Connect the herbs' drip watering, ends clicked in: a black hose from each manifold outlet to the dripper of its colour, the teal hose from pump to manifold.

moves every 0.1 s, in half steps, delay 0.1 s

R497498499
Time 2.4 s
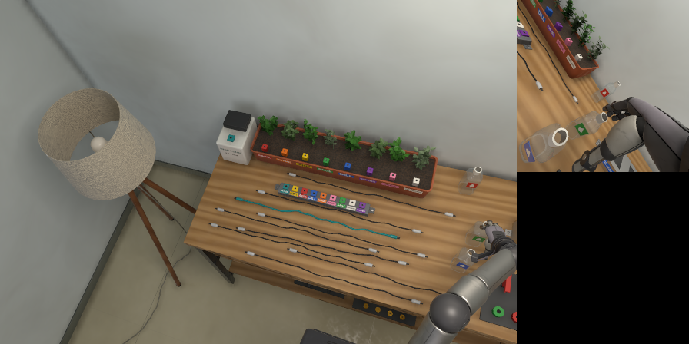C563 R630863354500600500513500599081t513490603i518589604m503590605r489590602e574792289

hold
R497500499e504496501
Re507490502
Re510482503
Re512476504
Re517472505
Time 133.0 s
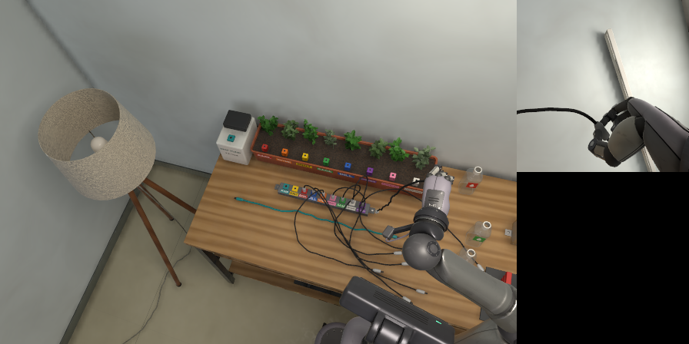C563 R567731350548568555506435575002t515528590i515548591m506538553r492537547e600757278

hold
hold
hold
hold
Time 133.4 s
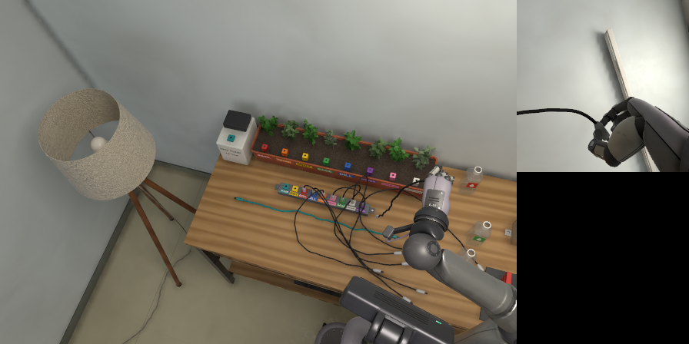C563 R567731350548568555506435575002t515528590i515548591m506538553r492537547e600758278

hold
hold
hold
hold
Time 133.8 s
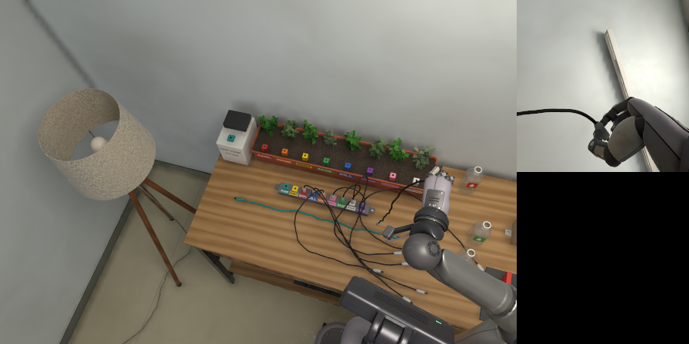C563 R567731350548568555506435575002t515528590i515548591m506538553r492537547e600758278

hold
hold
hold
hold
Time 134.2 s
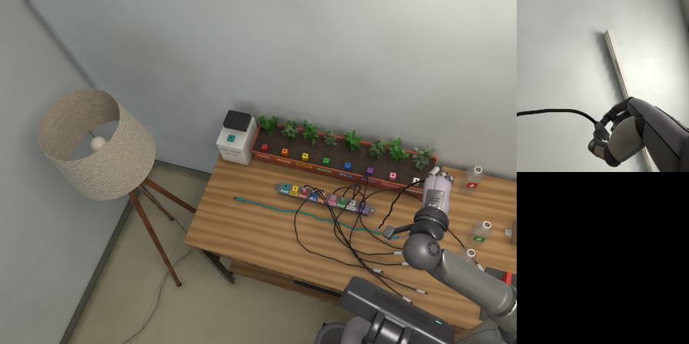C563 R567731350548568555506435575002t515528590i515548591m506538553r492537547e600758278

hold
hold
hold
hold
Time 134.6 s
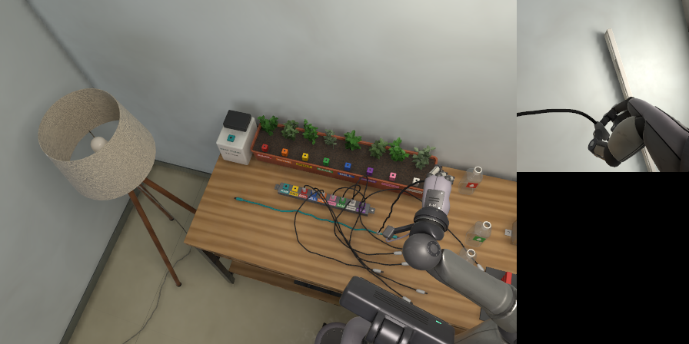C563 R567731350548568555506435575002t515528590i515548591m506538553r492537547e600758278

hold
hold
hold
hold
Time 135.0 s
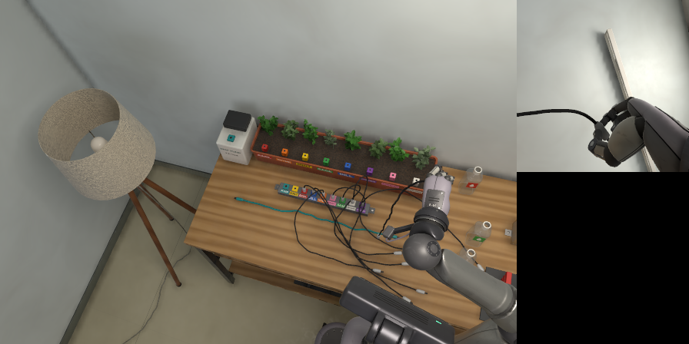C563 R567731350548568555506435575002t515528590i515548591m506538553r492537547e600758278

hold
hold
hold
hold
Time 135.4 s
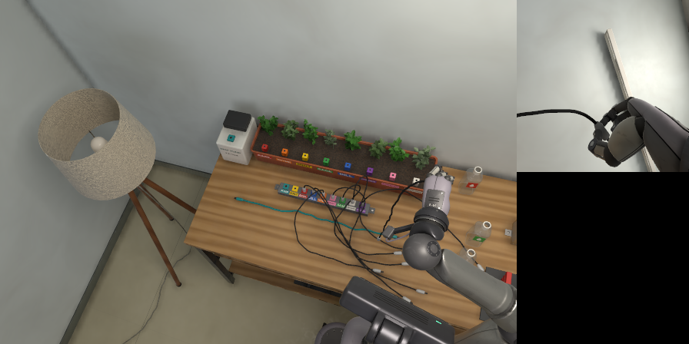C563 R567731350548568555506435575002t515528590i515548591m506538553r492537547e600758278

hold
hold
hold
hold
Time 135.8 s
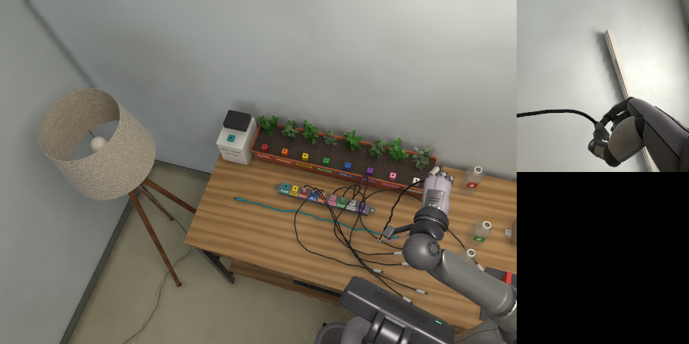C563 R567731350548568555506435575002t515528590i515548591m506538553r492537547e600758278

hold
hold
hold
hold
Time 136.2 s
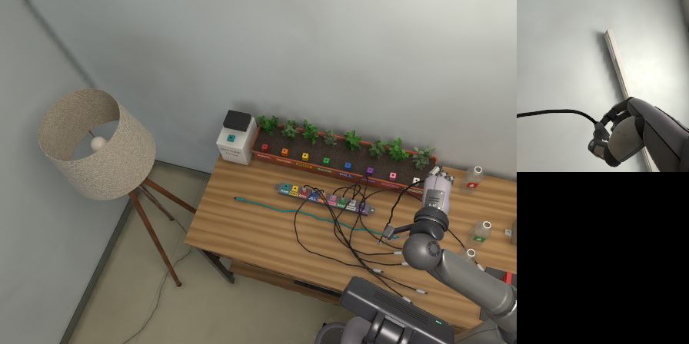C563 R567731350548568555506435575002t515528590i515548591m506538553r492537547e600758278

hold
hold
hold
hold
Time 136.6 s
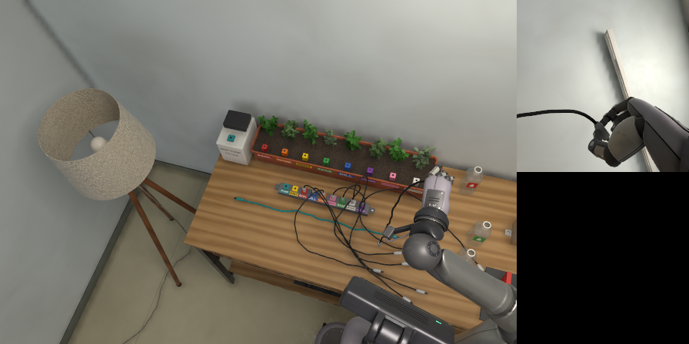C563 R567731350548568555506435575002t515528590i515548591m506538553r492537547e600758278

hold
hold
hold
hold
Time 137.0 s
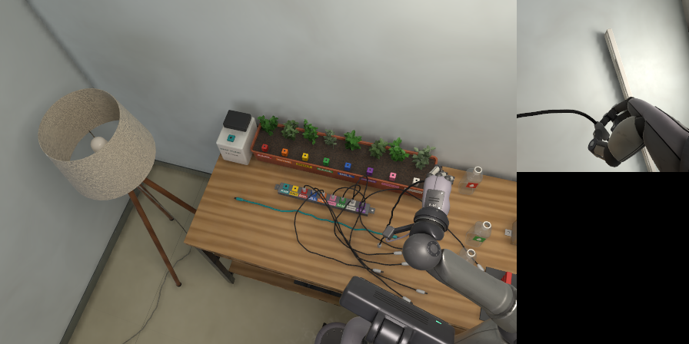C563 R567731350548568555506435575002t515528590i515548591m506538553r492537547e600758278

hold
hold
hold
hold
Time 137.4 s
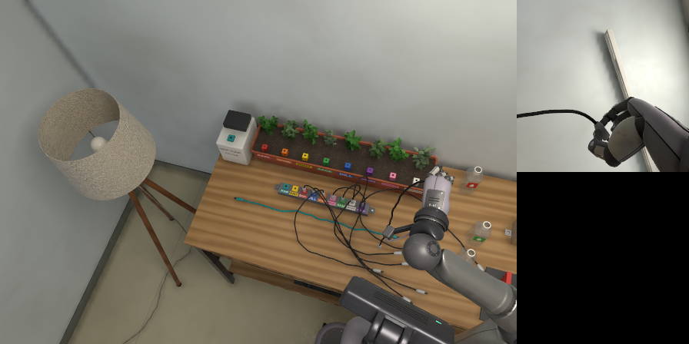C563 R567731350548568555506435575002t515528590i515548591m506538553r492537547e600758278

hold
Rt500506497i501494496
hold
hold
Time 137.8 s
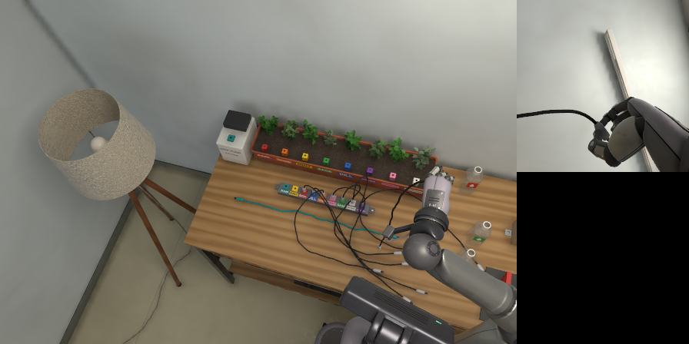C563 R567731350548568555506435575002t515528590i515548591m506538553r492537547e600758278

hold
hold
hold
hold
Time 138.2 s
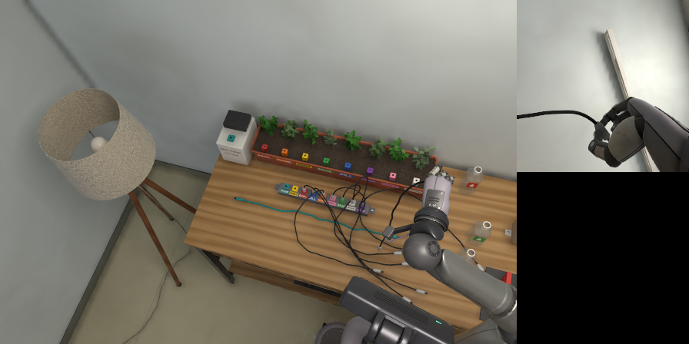C563 R567731350548568555506435575003t515528590i515548591m506538553r492537547e600758278

hold
hold
hold
hold
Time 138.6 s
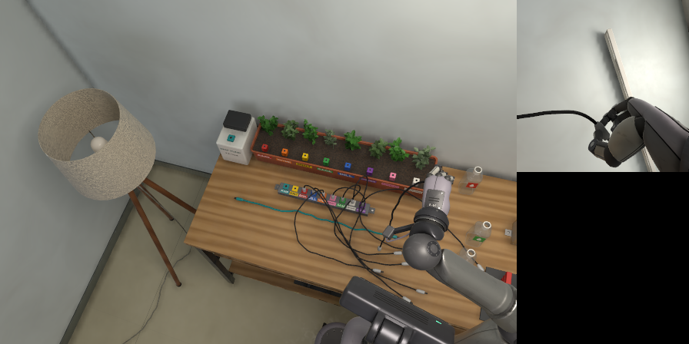C563 R567731350548568555506435575003t515528590i515548591m506538553r492537547e600758278

hold
hold
B500503500
B499509500
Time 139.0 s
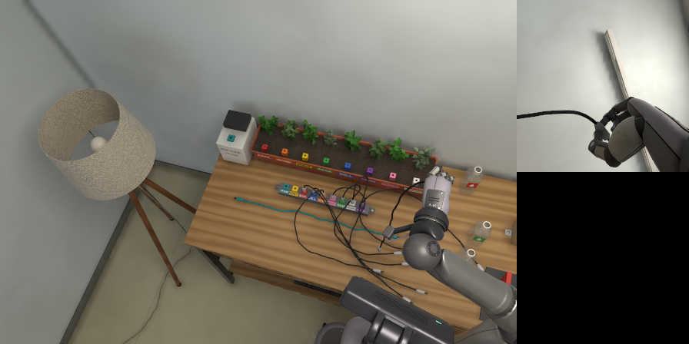C563 R567731350548568555506435575003t515528590i515548591m506538553r492537547e600758278

B498517500
B497524499
B496531499
B495537499
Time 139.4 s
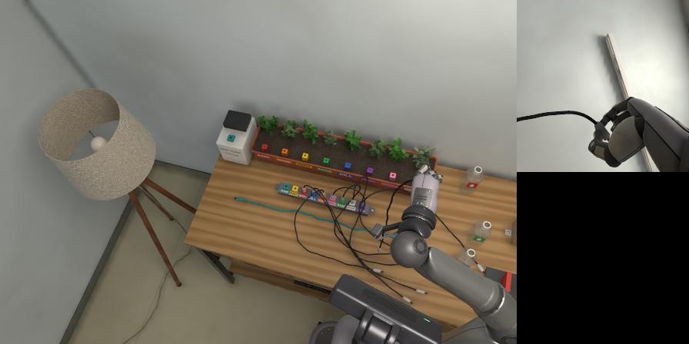C563 R559731352548568555506435575003t515528590i515548591m506538553r492537547e593757279

B494543499
B493549499
B493554499
B493559499
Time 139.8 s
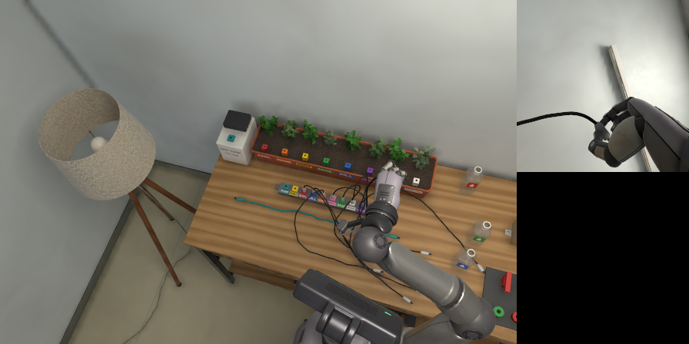C563 R541731355548568555507435575003t515528590i515548591m506538553r492537547e575757282

B492562499
B491566499
B491568499
B491570499
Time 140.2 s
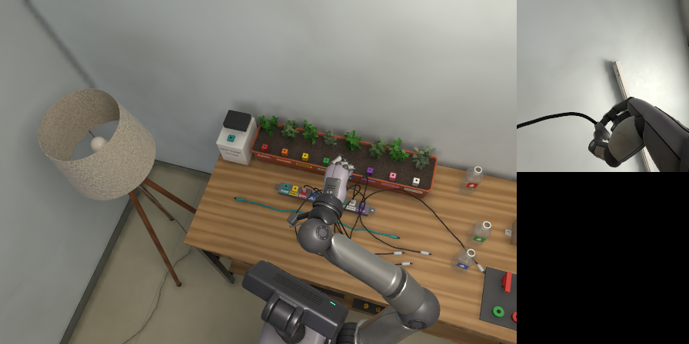C563 R513731361548568555507435575003t515528590i515548591m506538553r492537547e549757288

B491571499
B491572498
B490572498
B490571498
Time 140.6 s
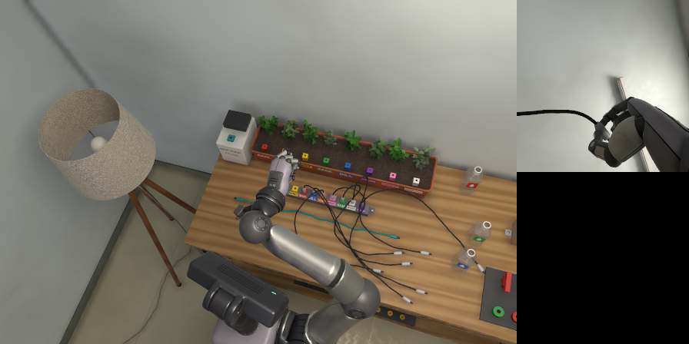C563 R483731367549568555507435575003t515528590i515548591m506538553r492537547e519758294

B491569499
B492567499
B492564499
B492560499
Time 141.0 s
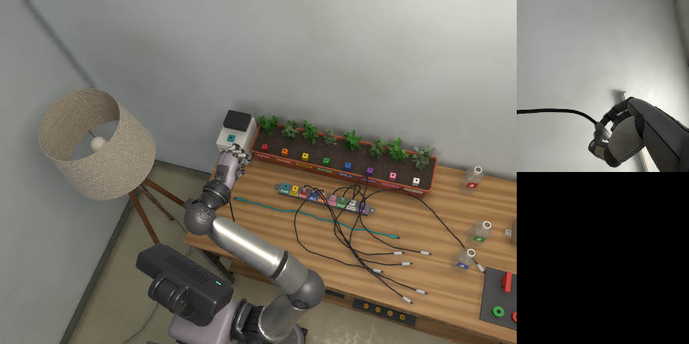C563 R454731373549568554507435575003t515528590i515548591m506538553r492537547e489758300

B493555499
B493551499
B494545499
B495539499
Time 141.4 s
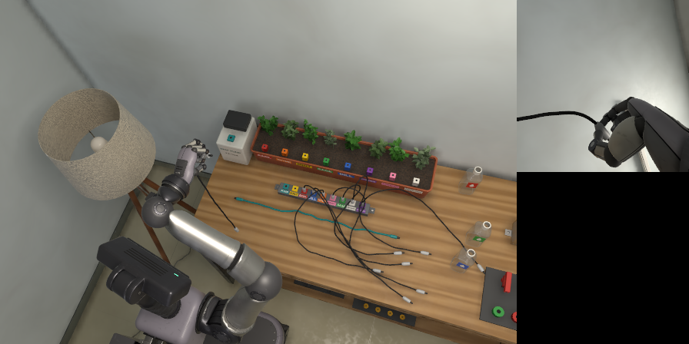C563 R431731378549568554507435575003t515528590i515548591m506538553r492537547e465758304

B496533499
B497527499
B497519500
B498512500
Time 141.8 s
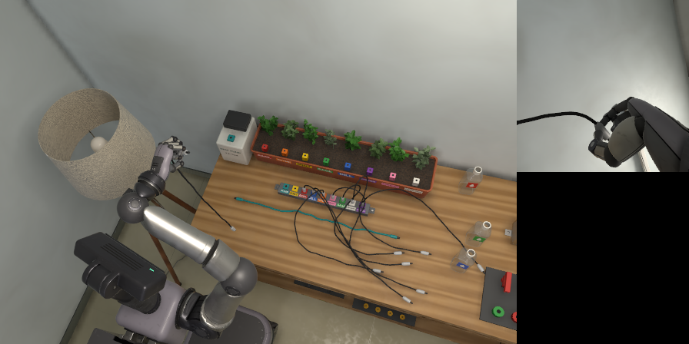C563 R417731381549568554508435575003t515528590i515548591m506538553r492537547e450758307

hold
hold
R503500501
hold
